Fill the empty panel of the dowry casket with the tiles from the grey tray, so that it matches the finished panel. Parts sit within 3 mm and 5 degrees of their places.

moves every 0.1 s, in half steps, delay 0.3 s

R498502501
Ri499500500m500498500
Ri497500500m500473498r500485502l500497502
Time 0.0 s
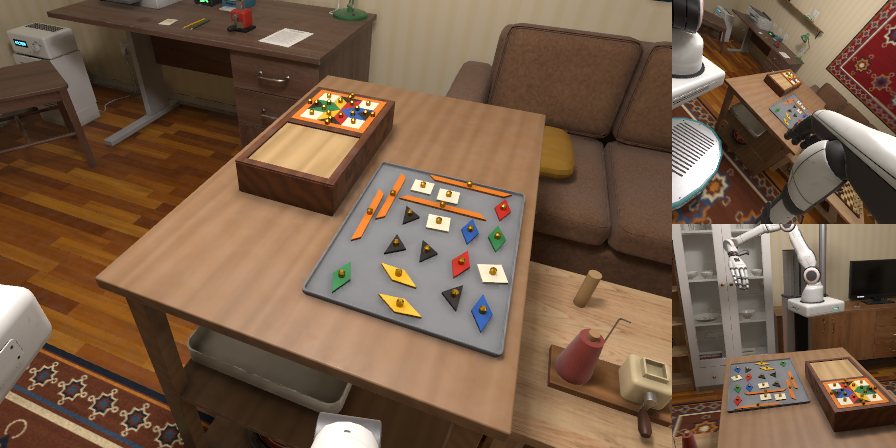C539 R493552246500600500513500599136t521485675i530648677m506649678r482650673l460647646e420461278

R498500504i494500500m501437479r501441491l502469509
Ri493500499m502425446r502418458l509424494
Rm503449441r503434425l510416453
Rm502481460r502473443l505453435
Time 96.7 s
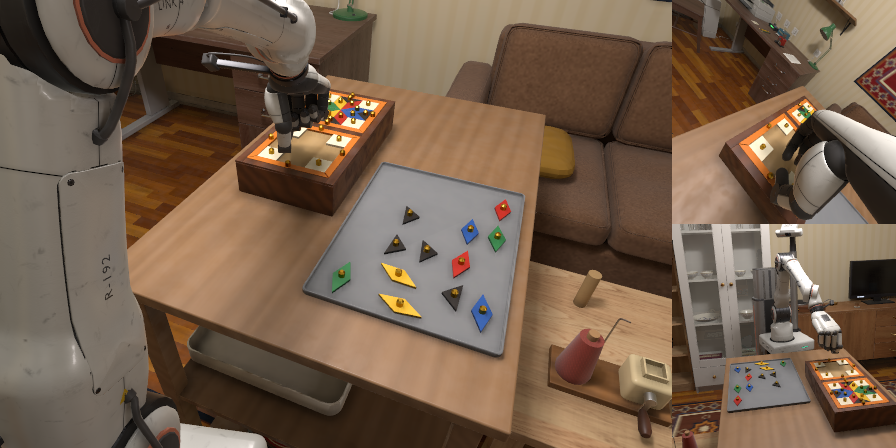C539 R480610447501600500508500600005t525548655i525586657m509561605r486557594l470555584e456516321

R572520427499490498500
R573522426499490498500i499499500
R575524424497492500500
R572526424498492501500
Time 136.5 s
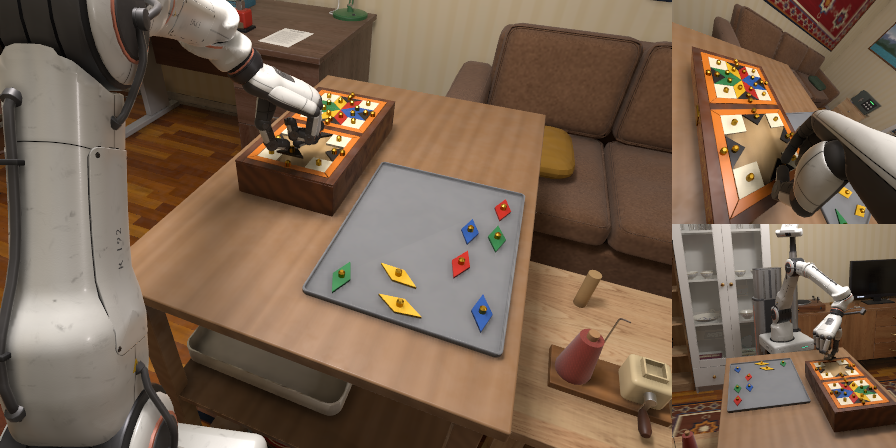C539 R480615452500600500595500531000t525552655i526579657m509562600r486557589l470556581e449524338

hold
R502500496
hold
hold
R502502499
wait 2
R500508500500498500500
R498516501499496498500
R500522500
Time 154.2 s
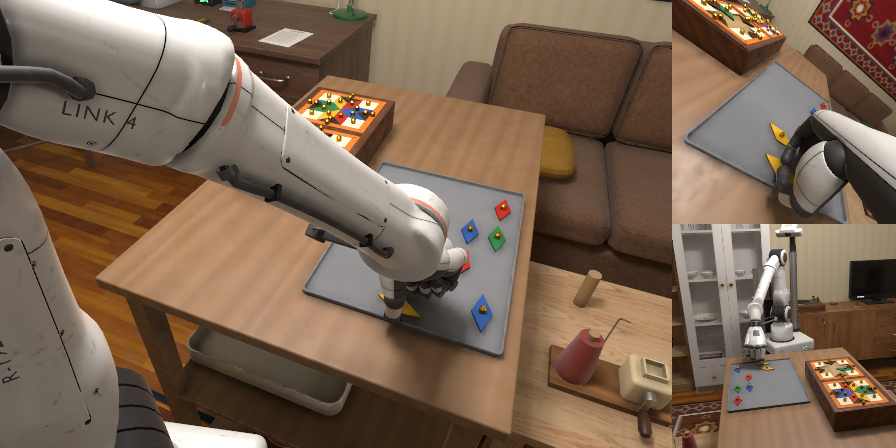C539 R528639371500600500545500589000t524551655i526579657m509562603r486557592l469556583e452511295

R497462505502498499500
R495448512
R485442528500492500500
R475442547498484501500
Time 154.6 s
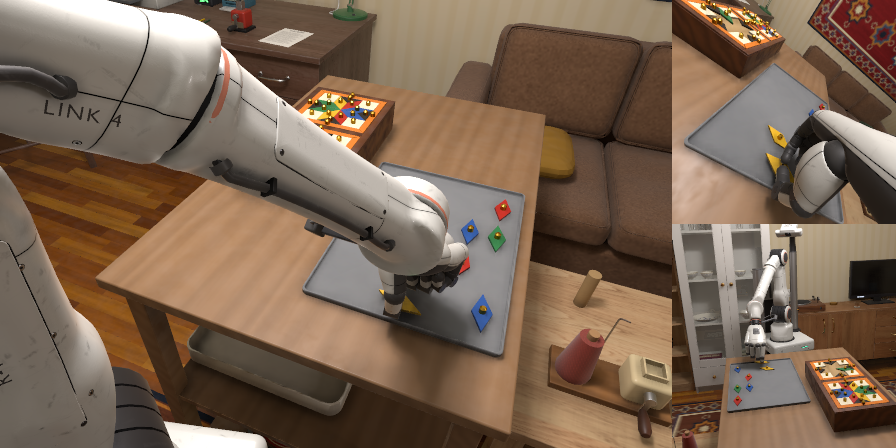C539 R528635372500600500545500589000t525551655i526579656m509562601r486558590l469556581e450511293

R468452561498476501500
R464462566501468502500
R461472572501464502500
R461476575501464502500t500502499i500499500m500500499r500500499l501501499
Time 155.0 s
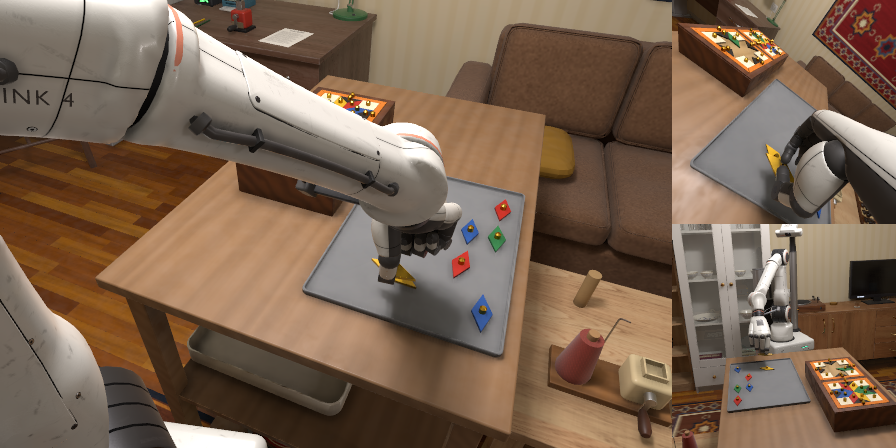C539 R524622379501600500537500593000t525551655i526579656m509562601r486558590l469556581e445511290

R458482577501464502500
R459486576503464503500
R459488576503466503500
R458490577503464503500
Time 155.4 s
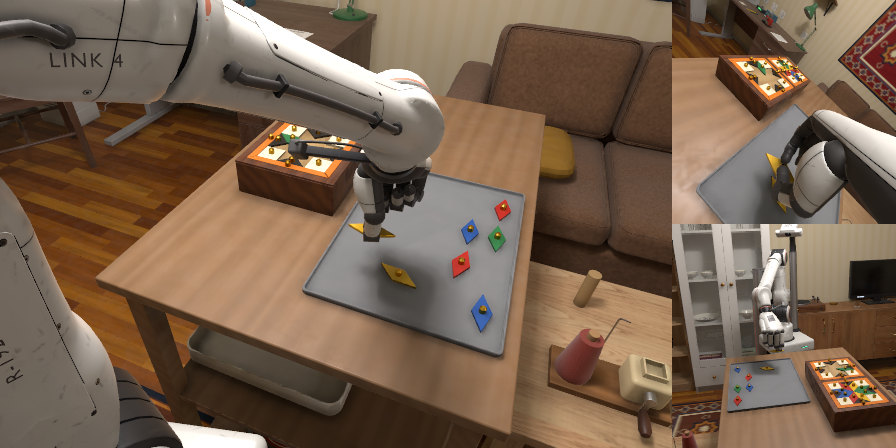C539 R515616395501600499512501599000t525552655i526579657m509562600r486558589l470556581e449511293

R456492578504464502500
R458494577504466502500
R458496577501464502500
R458498577501464502500
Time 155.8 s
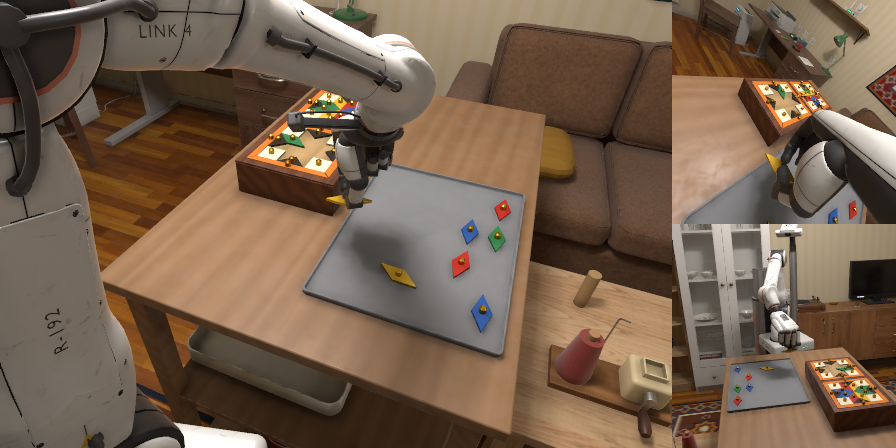C539 R506612411501600499485501599000t524552655i526579657m509562600r486558589l470557580e456512302

R457500580503464503500
R458500577503466503500
R458502577504466502500
R458502577504464502500
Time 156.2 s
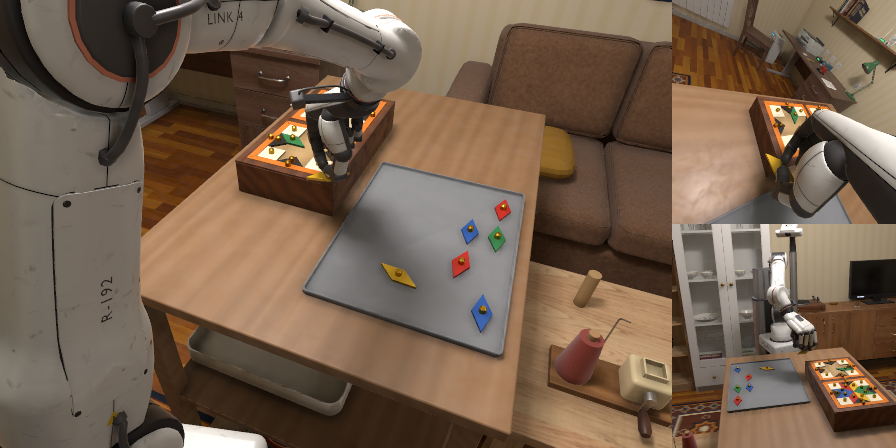C539 R496611428501600499460502591000t524552655i526579657m509562600r486558589l470557580e463515315

R459504576501464502500
R458508574501466502500
R463510565503468503500
R470512554504472502500
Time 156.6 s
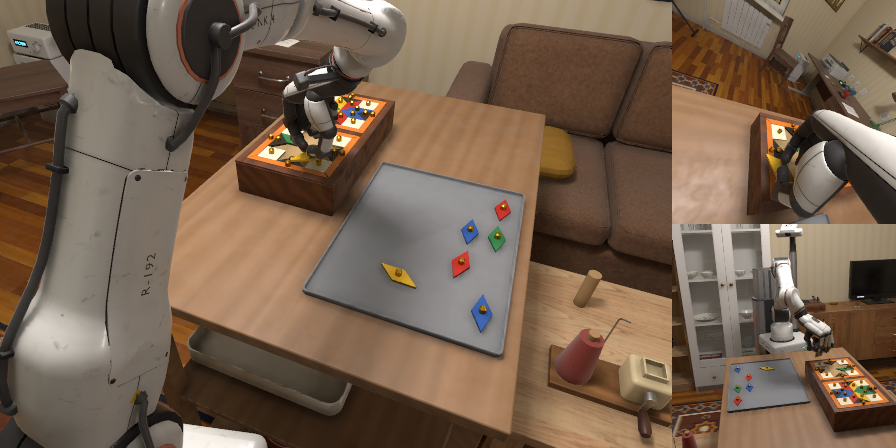C539 R487611445501600499437501577000t524552655i526579657m509562600r486558589l470557580e468522330

R480514538503480500500
R485514523501486502500
R493510511
R500508503501498502500
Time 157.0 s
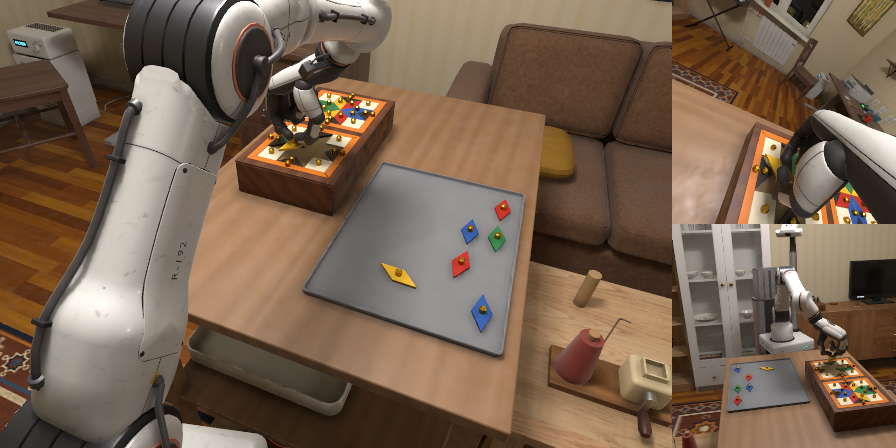C539 R479613458500600500421501561000t524552655i526579657m509562600r486558589l470557580e471533346

R500504497
hold
hold
hold
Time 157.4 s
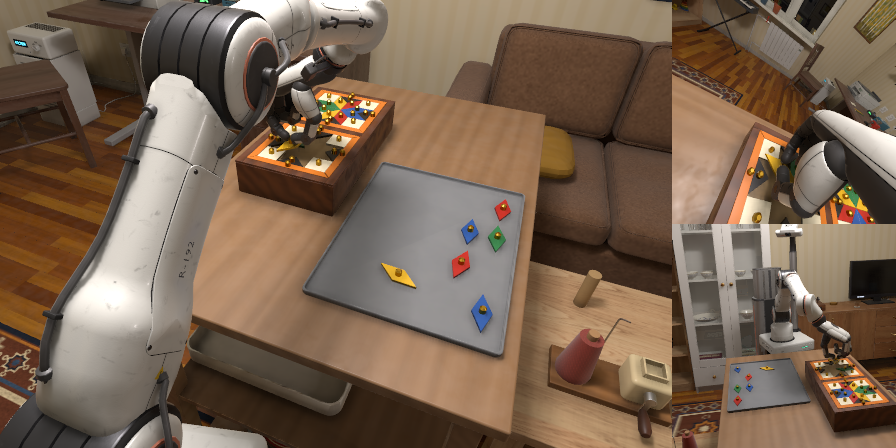C539 R478614461500600500418500557000t524552655i526579657m509562600r486558589l470557580e472537351

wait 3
R502508499500500497500
R503514497
R502518499
R502518499
R500516497
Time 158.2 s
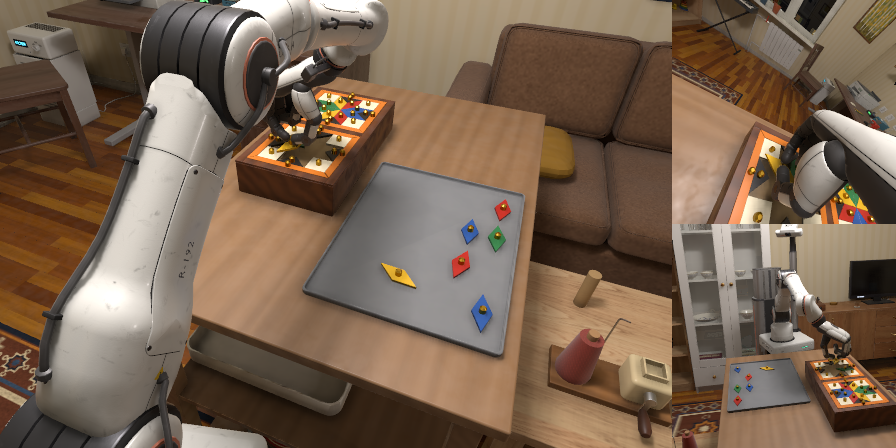C539 R478615460500600500418500557000t524552655i526579657m509562600r486558589l470557580e471537351

R499512496
R497508497
R497506497
R496502495
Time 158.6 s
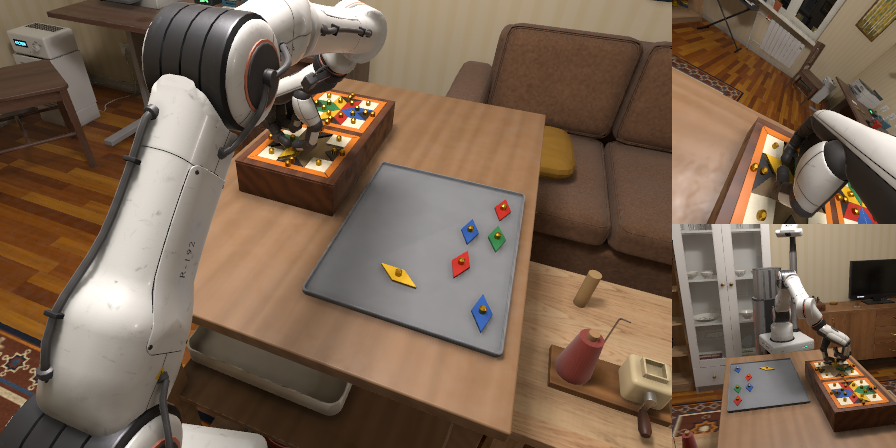C539 R479619460501600500418501557000t524552655i526579657m509562600r486558589l470557580e472538351

R496502495
R496500495t500501500i500499500
Rt500499500i500501500
Rt500498500i500502500
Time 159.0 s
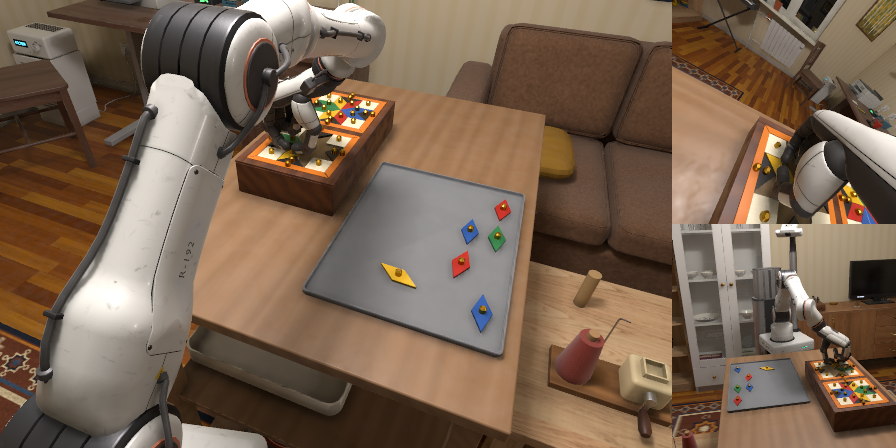C539 R478620460501600500418501557000t524552655i526579657m509562600r486558589l470557580e471537351

Rt500497500i500503500
Rt500496500i499506500m500500502r500500502l500499502
Rt500498500m500500503r500500503
Rm500500503l500500503
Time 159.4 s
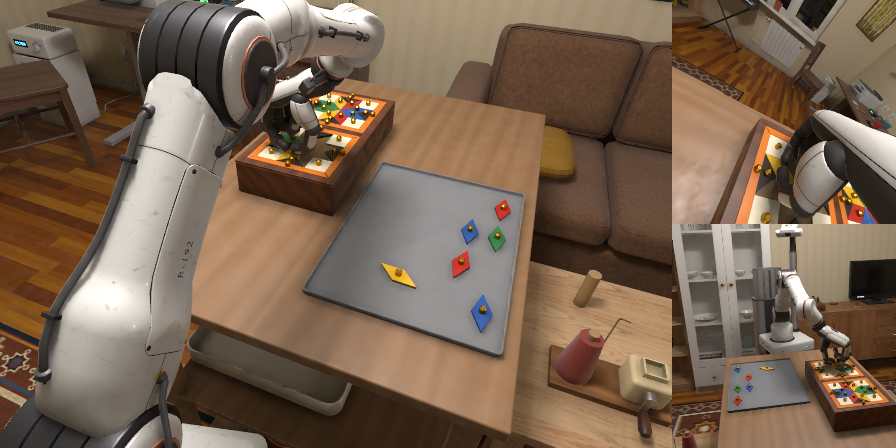C539 R478620460501600500418501557000t524551655i526580657m509562600r486558589l470557580e471537351

Rm500500503r500500503l500500502
Rr500499502l500500502
hold
Rm500500501
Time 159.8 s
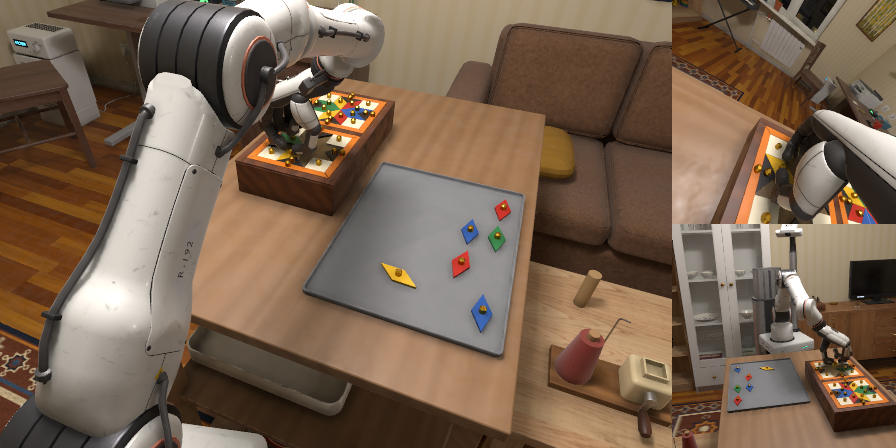C539 R478620460501600500418501557005t524548655i525586657m509562604r486558592l470556583e471537351

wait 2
R500488497
R506476495
R520464483
R537464469
R557474452
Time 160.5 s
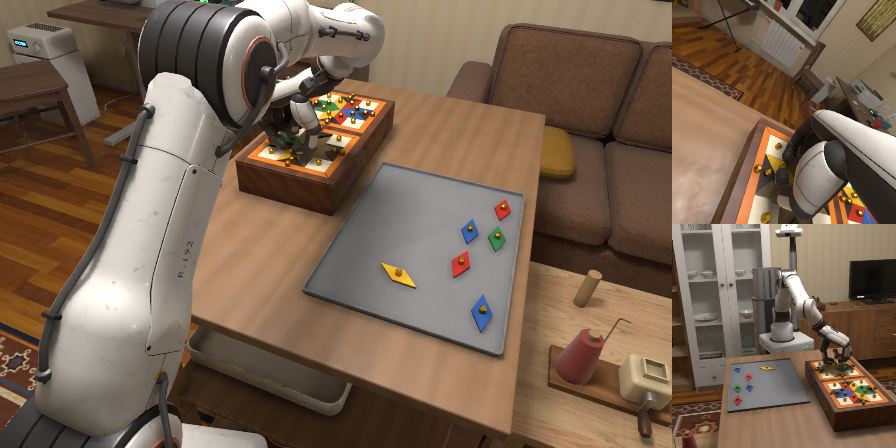C539 R478619460501600500418501557005t524548655i525586657m509562605r486557594l469556584e471537351

R570490441
R578502437
R578510434
R580516433
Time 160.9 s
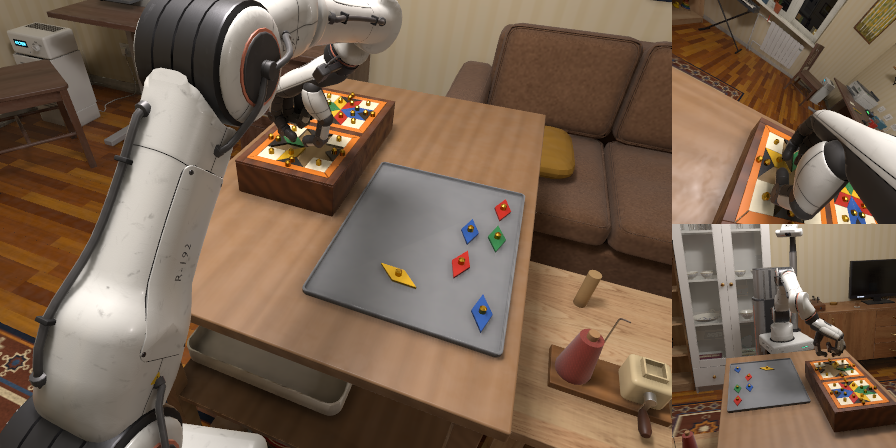C539 R486612454501600501418500557005t524548655i525586657m509562605r486557593l469556584e473533346

R577516436
R579520436
R578522434
R578524434497500500500
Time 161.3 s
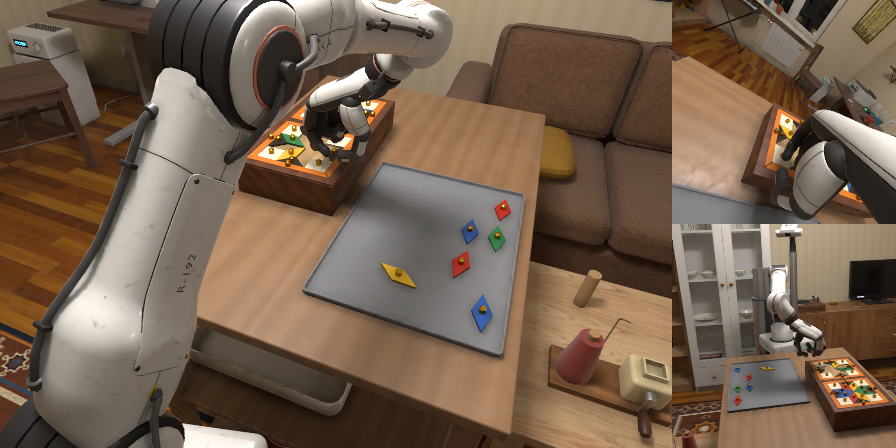C539 R503613440501600501418500557005t524548655i525586657m509562605r486557593l469556584e479531339

R577524436
R578526437
R577528436
R574528438
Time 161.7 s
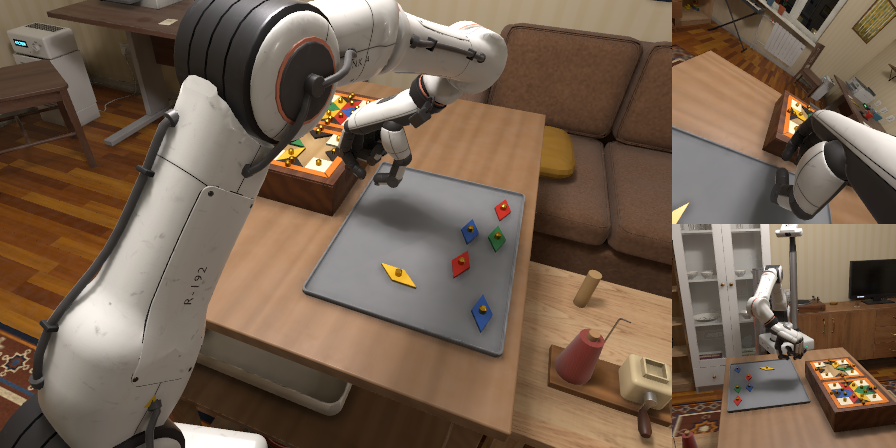C539 R520617427500600501418500557005t524548655i525586657m509562605r486557593l469556584e485531335

R575528437
R575530437
R572532440
R563532447
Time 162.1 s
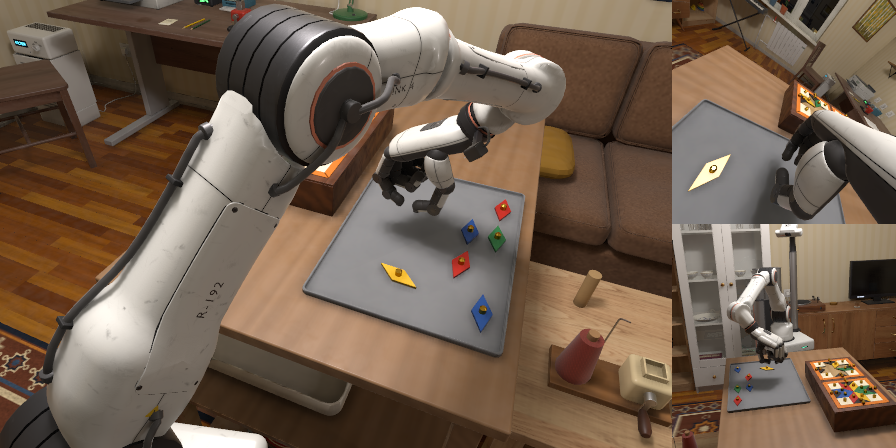C539 R537623414500600501418500557005t524548655i525586657m509562605r486557593l469556584e493534332

R552530456
R537526469
R522522479
R508514491500502500500
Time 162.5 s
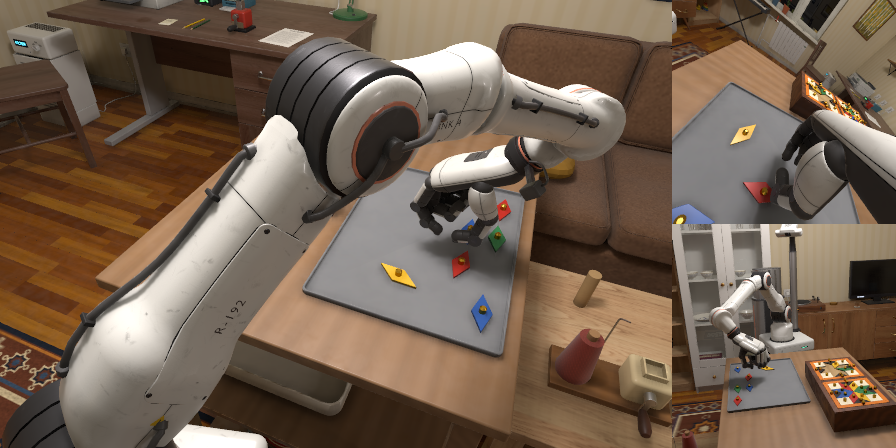C539 R553629401500600501418500557005t524548655i525586657m509562605r486557593l469556584e502539329

R502510496
hold
hold
hold
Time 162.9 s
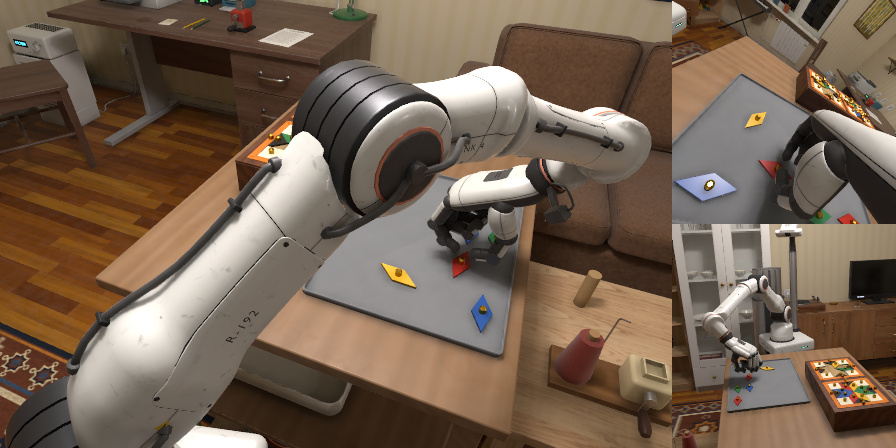C539 R559634397500600500418500558005t524548655i525586657m509562605r486557593l469556584e506543329

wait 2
R496498498
hold
R497500500
hold
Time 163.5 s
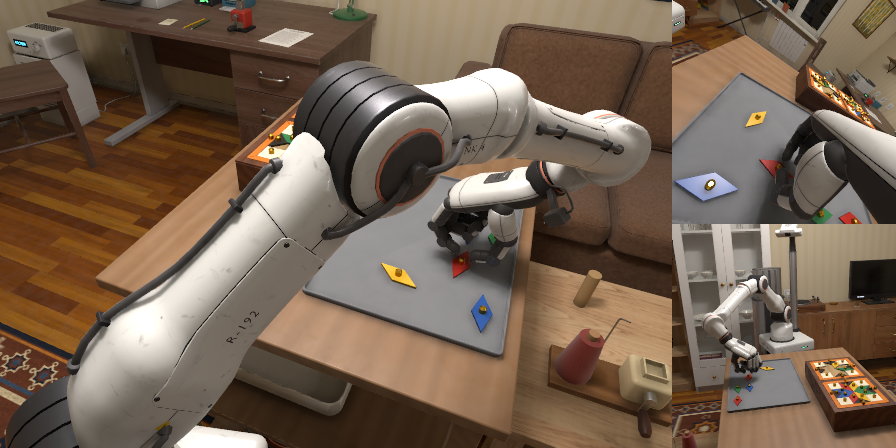C539 R559634397500600500419500558005t524548655i525586657m509562605r486557593l469556584e506543329

hold
R496506498
R496512498
R496514498
R497512497t500503500i500497500
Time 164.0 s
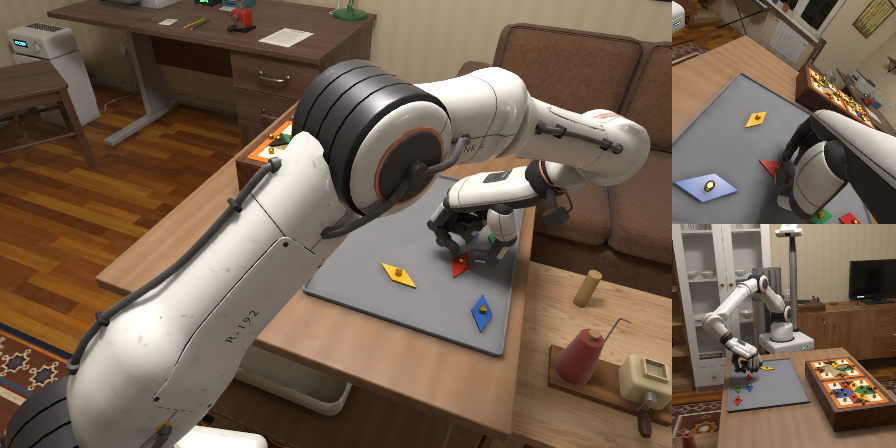C539 R559634397500600500419500558005t524548655i525586657m509562605r486557593l469556584e506542329

R497510497t500505500i500495500
R499508498i500495500
Rt500504500i501494500
Rt500503500i501494500
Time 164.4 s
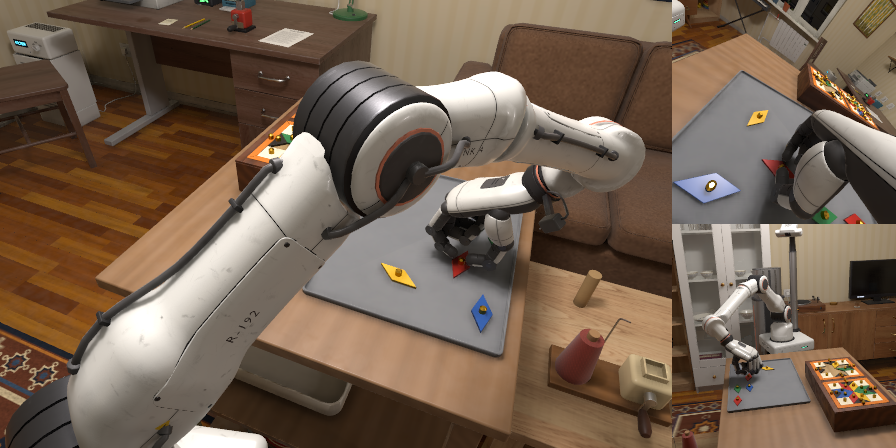C539 R559637396500600500418500558002t524549655i525584657m509562605r486557593l469556584e506543329

Rt500503500i501494500
Rt500500499i500498498m500500499r500500499l501500499
Rm500500497r500501497l501500498
Rm500500496l501500497
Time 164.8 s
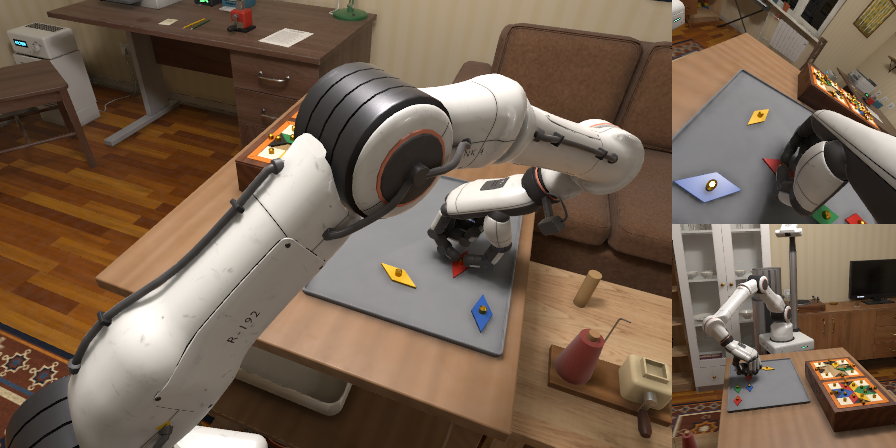C539 R559638396500600500419500558000t524553656i526579658m509562605r486557593l469556584e506543329

R497498500r499501497
R497488500
R496472501
R489454509
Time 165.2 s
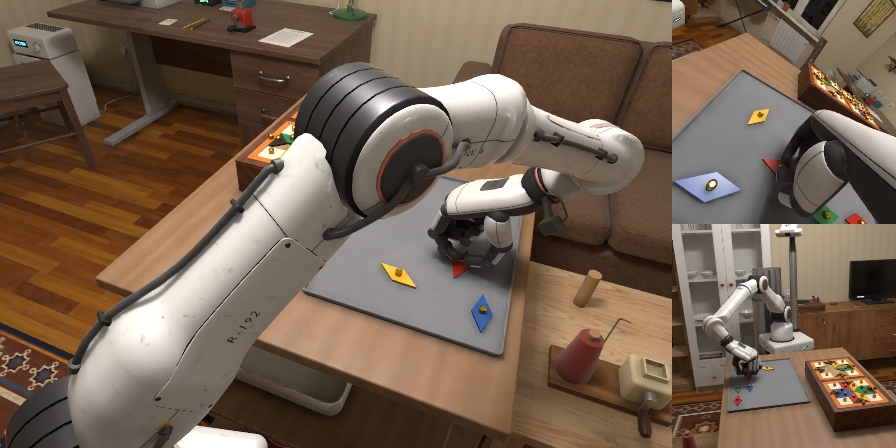C539 R559638396500600500419500558000t524552655i526579657m509562602r486558591l470556582e506543329

R480444522m500500498r500500499l500500499
R462442542
R448448559500502500500
R439460570500506500500
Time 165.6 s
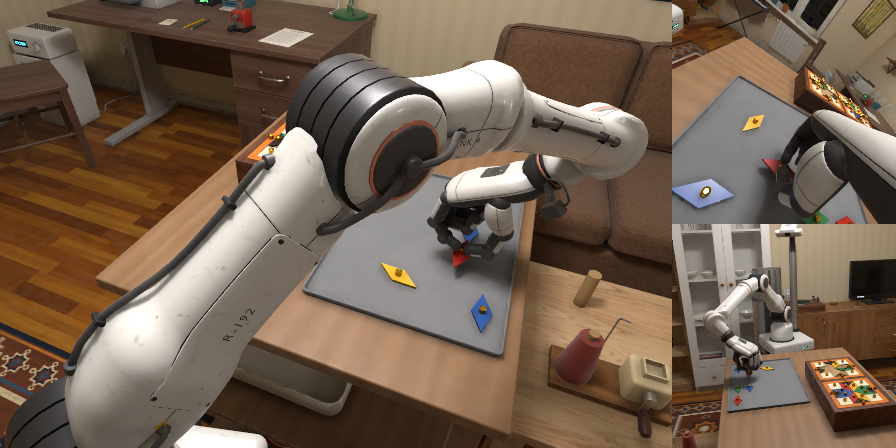C539 R557631398500600501418500558000t524552655i526579657m509562601r486558589l470556581e505541328

R435468575500508500500
R435474575500508500500
R435478575500508500500
R432480575503508500500
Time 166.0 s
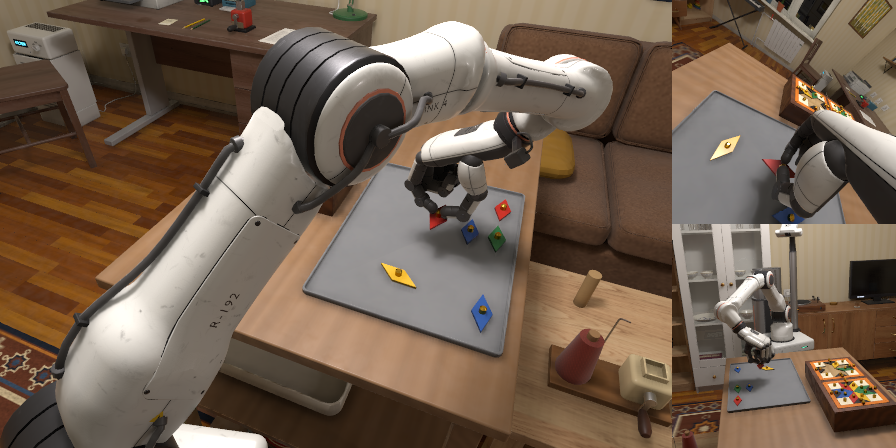C539 R546620411500600500420500560000t524552655i526579657m509562599r486558589l469556580e498537331

R432484575503508500500
R432486578503508500500
R433490579503508500500
R434492577503508500500
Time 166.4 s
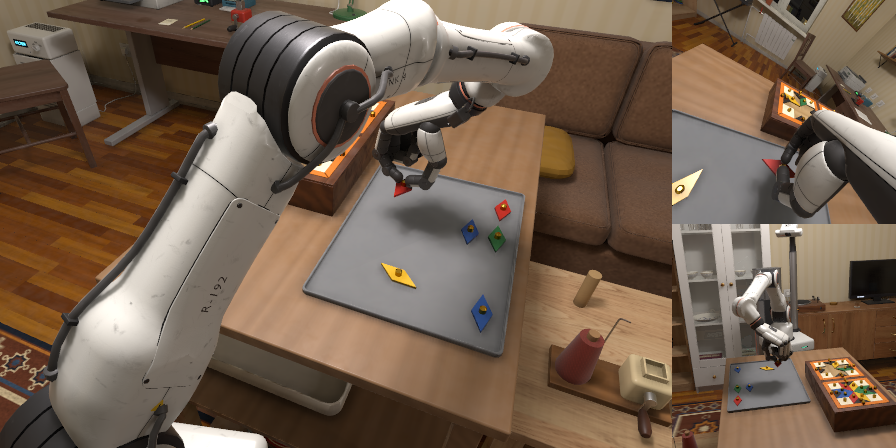C539 R531615428500600499424501565000t524552655i526579657m509562599r486558589l469556580e491536336

R435492575503508497500
R434494577503508497500
R432496578503508500500
R433500579503508500500
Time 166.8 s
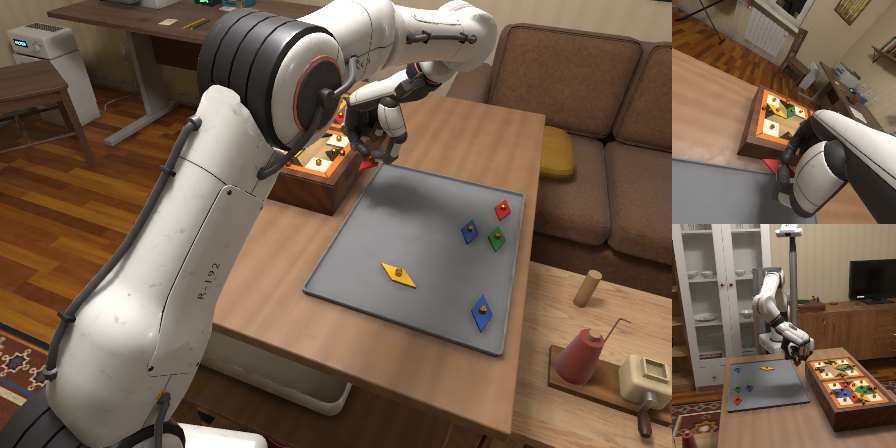C539 R517613444500600498428501569000t524552655i526579657m509562599r486558589l469556580e486537342

R436500577504508499500
R442504567504508499500
R451506557503506500500
R467510541503506500500
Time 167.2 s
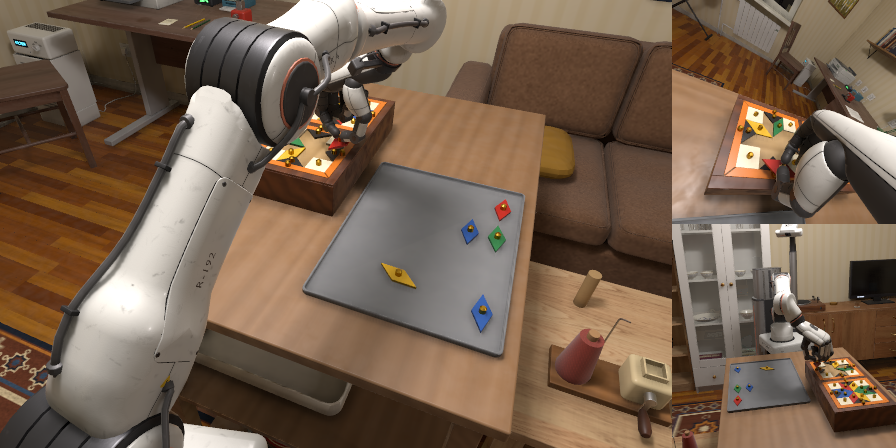C539 R502612461500600498432501573000t524552655i526579657m509562599r486558589l469556580e481540350

R478516526
R489514512
R497510503
R502504499
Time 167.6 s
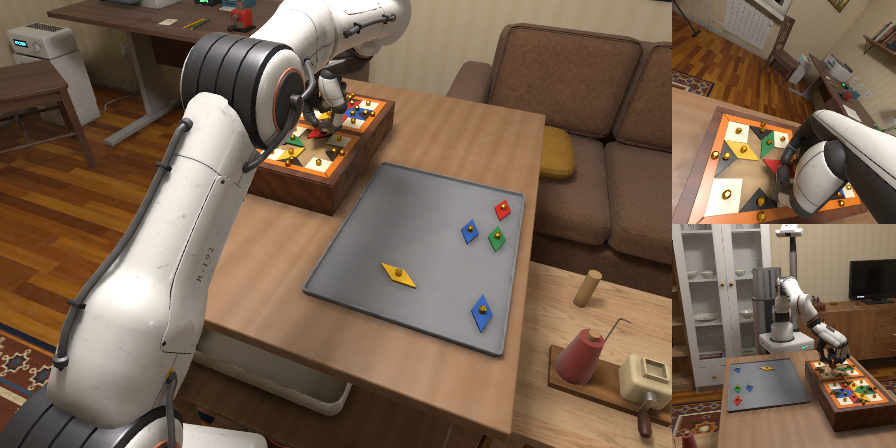C539 R492613472500600499435501576000t524552655i526579657m509562599r486558589l469556580e477545357

hold
hold
hold
hold
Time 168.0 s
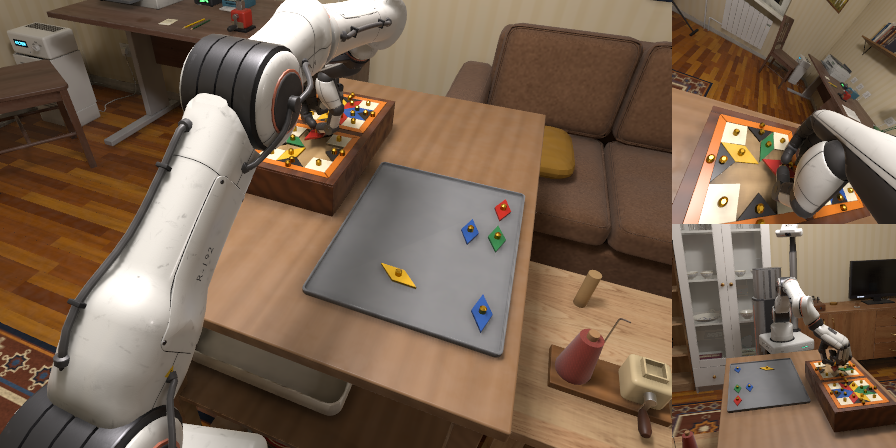C539 R491614474500600500435500576000t524552655i526579657m509562599r486558589l469556580e476546357

hold
R502502496
hold
hold
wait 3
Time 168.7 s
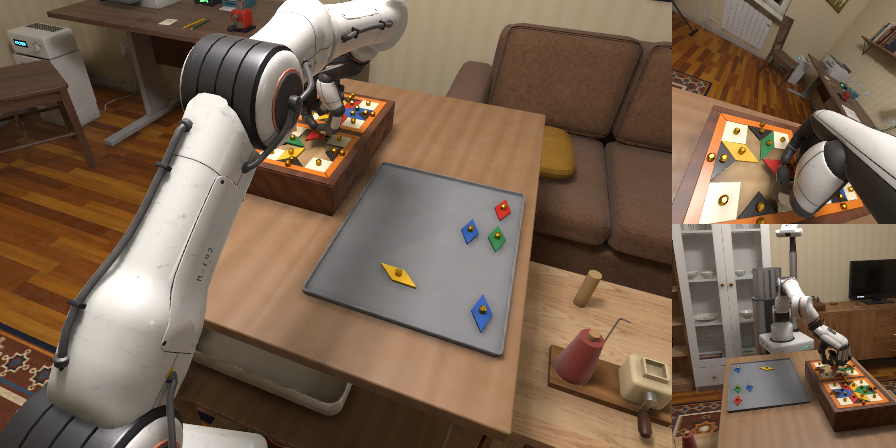C539 R492615473500600500435500576000t524552655i526579657m509562599r486558589l469556580e477546357

hold
R501506502500504500500
R501512504500506500500
R500518503498504501500
R500518500500502500500
R500516497
R499510496
R502508499
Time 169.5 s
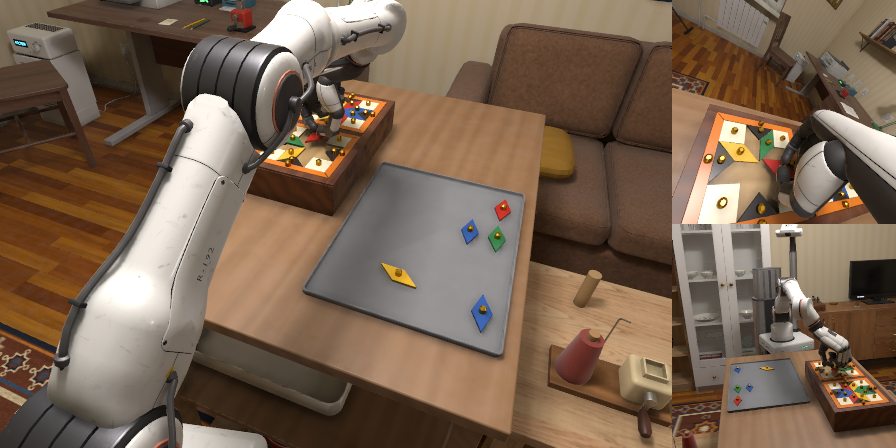C539 R492617474500600499437501578000t524552655i526579657m509562599r486558589l469556580e477547358

R503504500
R504502502
Ri500499500
R501502502t500501500i500499500
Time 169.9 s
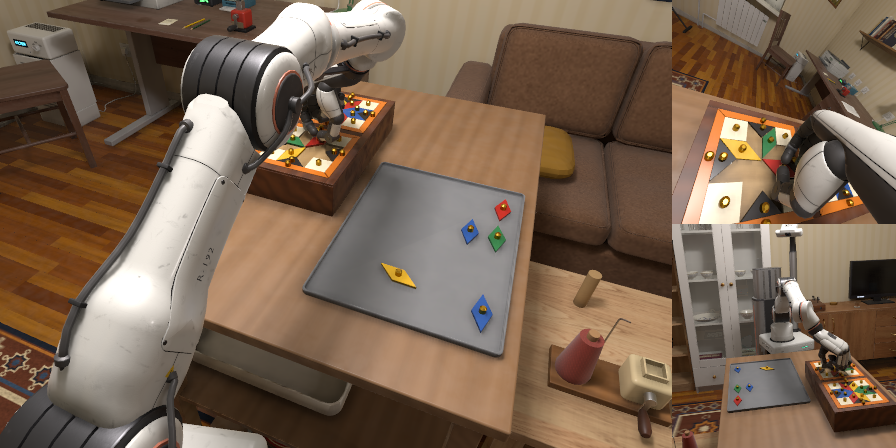C539 R492620474500600499438501578000t524552655i526579657m509562599r486558589l469556580e477547358

R500502500t500499500i500501500
Rt500498500i500502500
Rt500497500i500503500
Rt500496500i499506500m500500503r500500502l500500502
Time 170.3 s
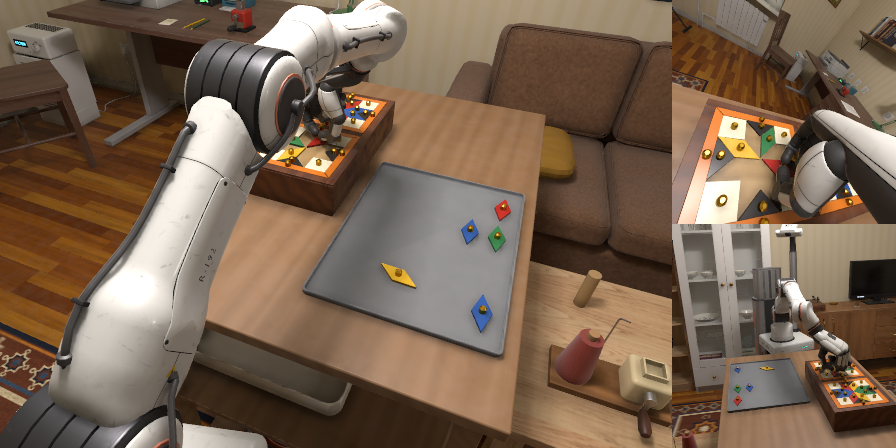C539 R493620475500600499438500578000t524552655i526579657m509562599r486558589l469556580e477548358

Rt500498500r500500503
Rm500500503r500500503l500500503
Rm500500503r500500503l501500502
hold
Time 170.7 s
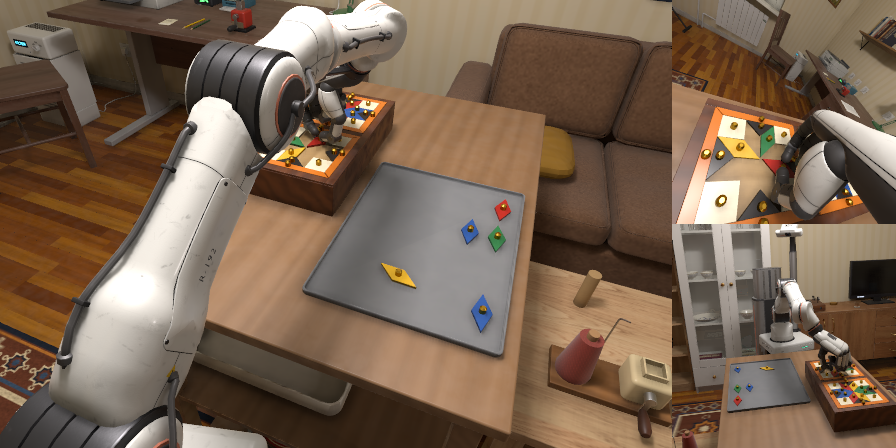C539 R493620475500600499438501578002t524548655i526582657m509562600r486558589l469556581e477548358

Rm499500502
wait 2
R502488496
R506476492
R525468479
